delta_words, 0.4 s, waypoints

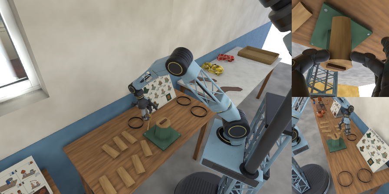R 44 952 1050, 39 91 -12, 30 0 95, 41, tips 0 -34 159, 30 95 176, 0 31 161, -30 95 176. Base. Camera 1130, 1 59 81, 100 -2 0

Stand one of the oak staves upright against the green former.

R right 42 down 15 away 21 tipnear 2 cw 24 tipright 3 close 15t500507497i500499500m500488495r500501500
